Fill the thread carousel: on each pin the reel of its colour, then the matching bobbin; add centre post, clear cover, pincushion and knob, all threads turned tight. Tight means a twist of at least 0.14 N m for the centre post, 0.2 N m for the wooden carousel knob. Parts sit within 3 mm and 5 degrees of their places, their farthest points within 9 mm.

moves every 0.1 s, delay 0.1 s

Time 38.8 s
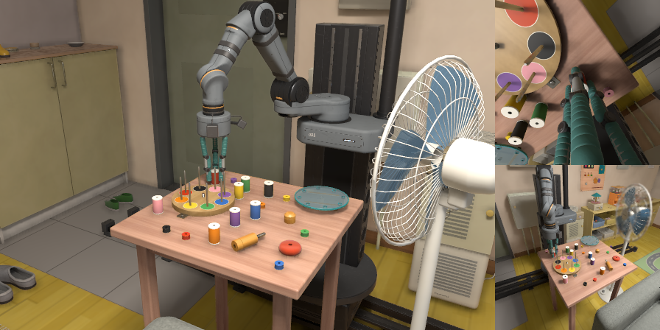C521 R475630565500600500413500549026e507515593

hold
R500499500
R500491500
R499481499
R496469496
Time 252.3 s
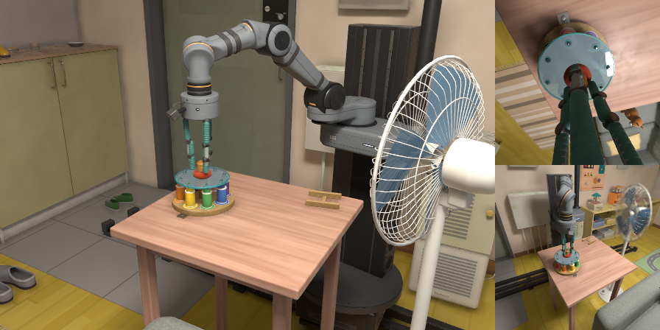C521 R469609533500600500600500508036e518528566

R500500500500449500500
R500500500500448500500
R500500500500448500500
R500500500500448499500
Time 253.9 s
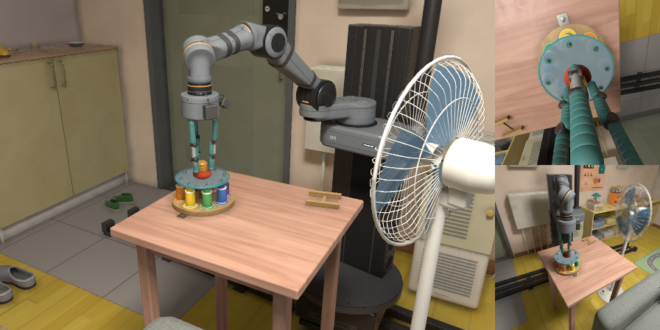C521 R469609533499600500400499491036e514530571

R500500500501449500500
R500500499501448500500
R500500500500448500500
R500500500500448499500
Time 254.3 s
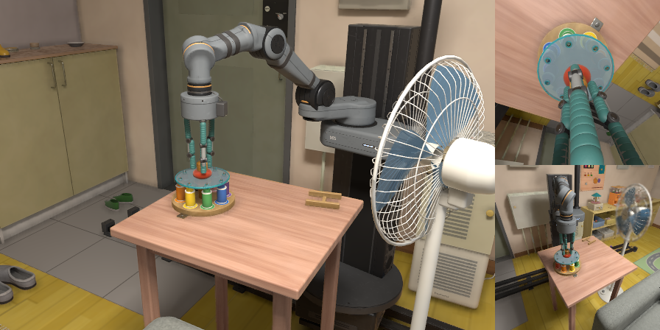C521 R469609533499600500437500423036e514531571

R500500500500448500500
R500500500500460500500
R500500501500481500500
hold
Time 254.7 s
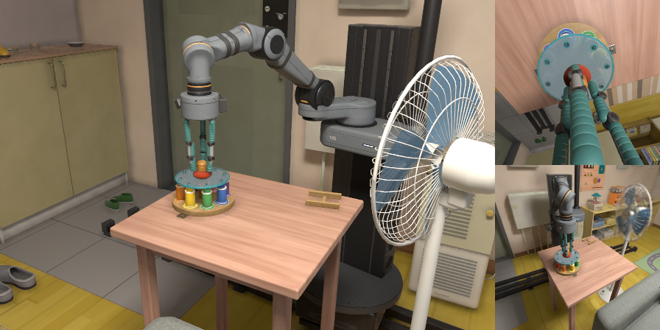C521 R469609533500600500497500400036e514532571

hold
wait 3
R501500499
hold
hold
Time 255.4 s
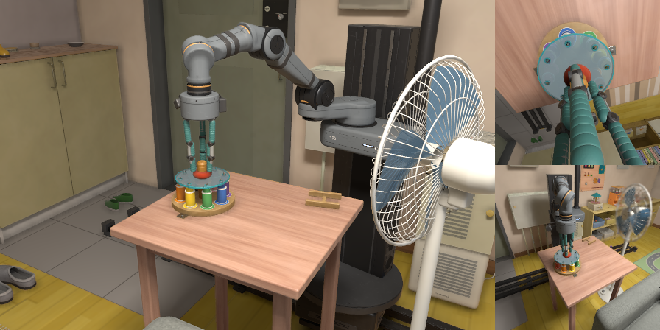C521 R469609533500600500497500400036e514532571

hold
R500500500500500500488
hold
hold
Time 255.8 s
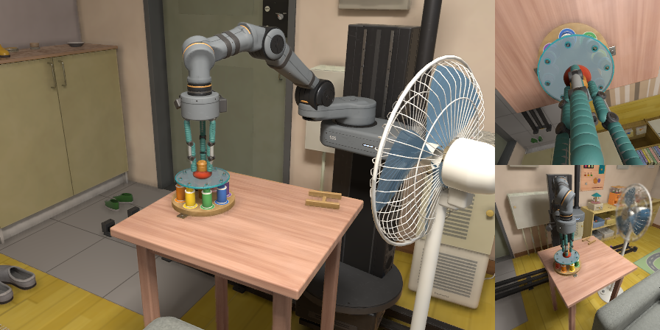C521 R469609533500600500497500400031e514532571

hold
hold
hold
R500499500500504500500
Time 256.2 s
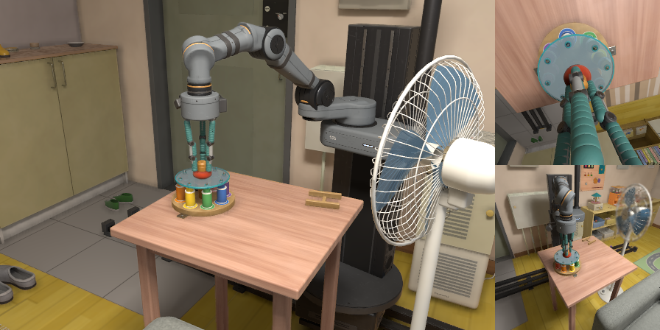C521 R469609533500600500497500400028e514532571

R500500500500522500500
R500500500500541500500
R500500500500550500500
R500500500500552500500
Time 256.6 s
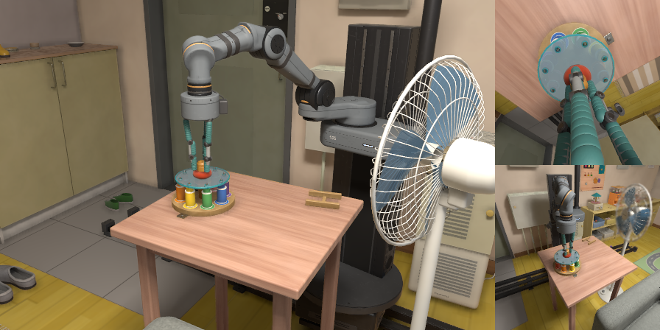C521 R469609533500600500457500410028e514531571

R500500500500552500500
R500500500500549500500
R500500500500537500500e499501502
R500500500500524500500
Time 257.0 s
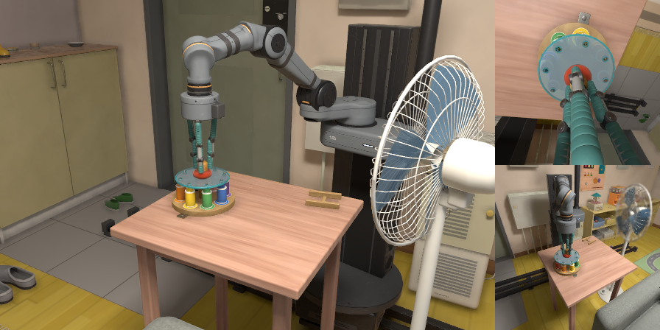C521 R469609533500600501407500463028e514531570

R500500500499518500500
R500500500500517500500
R500500500500517500500
R500500500499520500500
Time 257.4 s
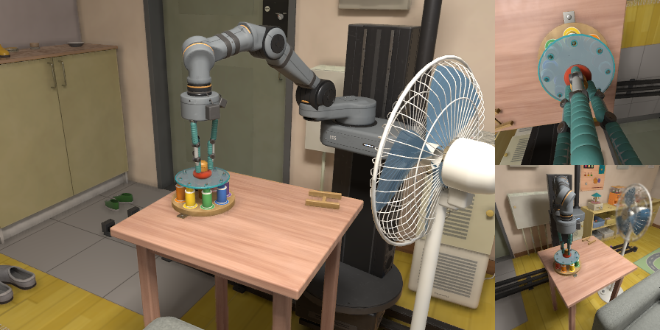C521 R469609533500600501400500491028e514531570

R500500500499531500500
R500500500500544500500
R500500500500550500500
R500500500499552500500
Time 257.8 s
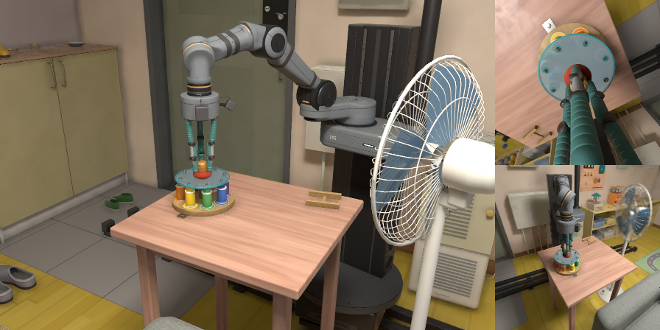C521 R469609533500600501410500544028e514530570

R500500500499552500500
R500500500500552500500
R500500500500551501500
R500500500500551501500
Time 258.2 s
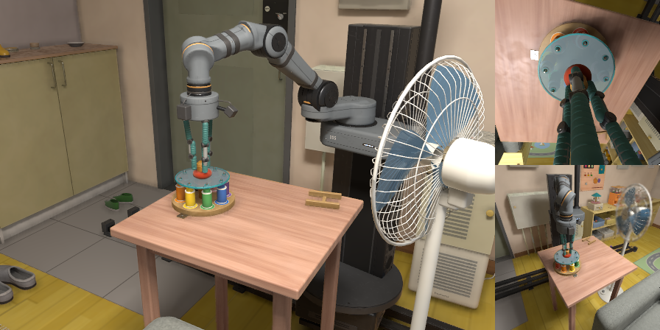C521 R469609533500600501468500595028e515530569

R500500500500552500500
R500500500500552501500
R500500500500552501500
R500500500500551501500
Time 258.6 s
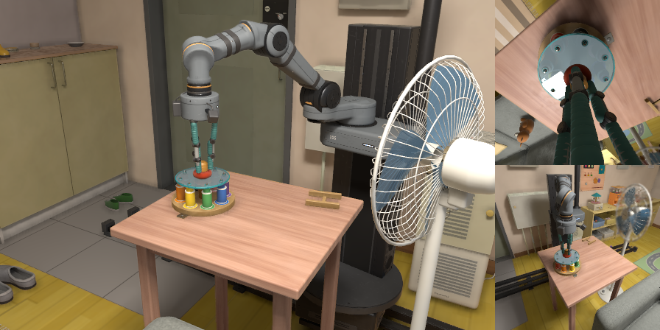C521 R469609533500600500544500590028e516529568

R500500500500551501500
R500500500500552500500
R500500500500552500500e501500500
R500500500500552501500
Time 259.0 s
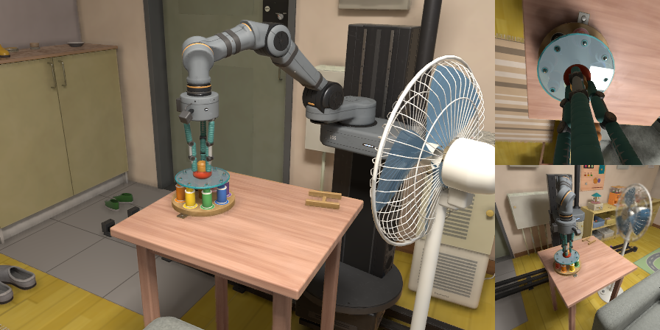C521 R469609533500600500595500532028e517529566

R500500500500551500500
R500500500500552500500
R500500500500552501500
R500500500500552500500
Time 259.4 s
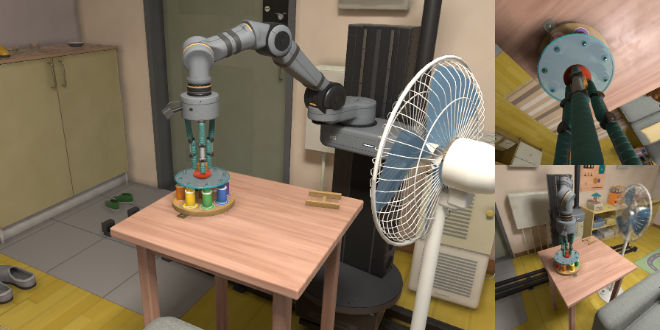C521 R469609533500600500590500456028e518529566

R500500500500551500500
R500500500500548500500
R500500500500530500500
R500500500500510500500
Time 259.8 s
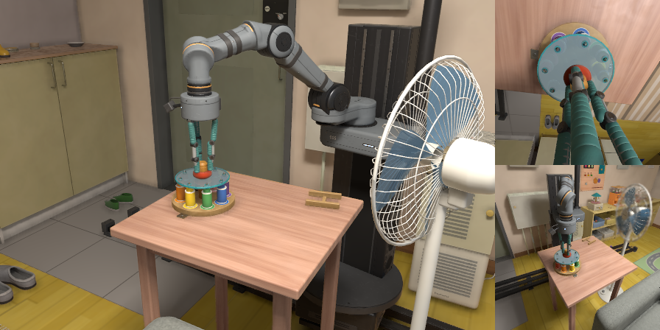C521 R469609533500600500538500408028e519529564

hold
hold
R500500500500500500510
R500500500500500500508
hold
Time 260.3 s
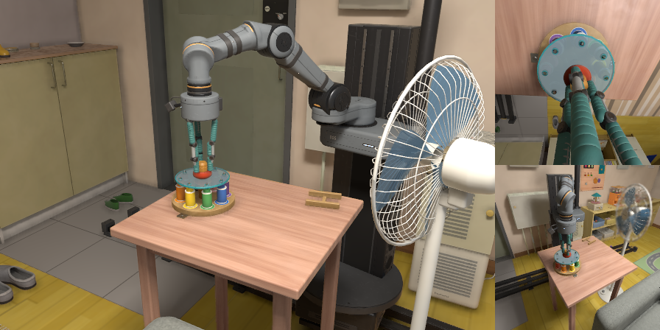C521 R469609533500600500535500406028e519529564

hold
R500500500500488500500
R500500500500468500500
R500500500500454500500
